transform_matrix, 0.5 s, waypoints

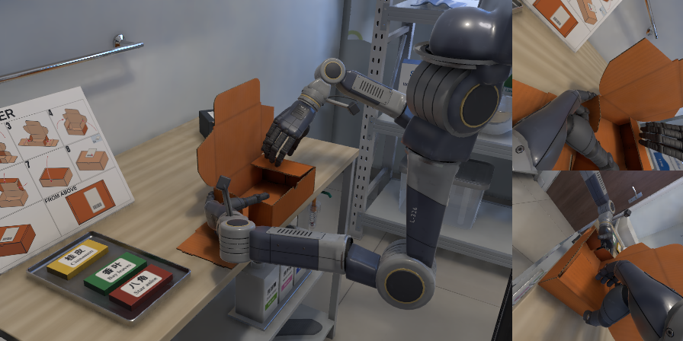R 494 -91 853, 34 5 -94, -1 100 5, 64, tips 15 8 124, 21 87 125, 4 87 125, -12 87 122, -28 89 109. L 513 99 815, 5 -100 -9, -95 -7 30, 88, tips 15 25 118, 26 -115 120, 5 -40 64, -10 -37 58, -21 -37 55. Base. Camera -22 970 1372, 44 -79 -43, -87 -50 2
right matrix: -0.939 -0.013 0.342 0.494 0.005 0.999 0.052 -0.091 -0.343 0.050 -0.938 0.853; gripper: 0.064; thumb: 0.015 0.008 0.124; index: 0.021 0.087 0.125; middle: 0.004 0.087 0.125; ring: -0.012 0.087 0.122; little: -0.028 0.089 0.109
left matrix: 0.302 -0.952 0.048 0.513 -0.067 -0.071 -0.995 0.099 0.951 0.297 -0.085 0.815; gripper: 0.088; thumb: 0.015 0.025 0.118; index: 0.026 -0.115 0.120; middle: 0.005 -0.040 0.064; ring: -0.010 -0.037 0.058; little: -0.021 -0.037 0.055
base: 0.000 0.000 0.000

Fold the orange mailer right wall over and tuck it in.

right matrix: -0.938 -0.012 0.347 0.492 -0.016 1.000 -0.008 -0.088 -0.346 -0.013 -0.938 0.837; gripper: 0.040; thumb: 0.015 0.020 0.124; index: 0.021 0.075 0.125; middle: 0.004 0.074 0.125; ring: -0.012 0.074 0.122; little: -0.027 0.076 0.110
left matrix: 0.305 -0.951 0.042 0.512 -0.058 -0.063 -0.996 0.098 0.950 0.302 -0.075 0.811; gripper: 0.085; thumb: 0.013 0.025 0.118; index: 0.025 -0.113 0.122
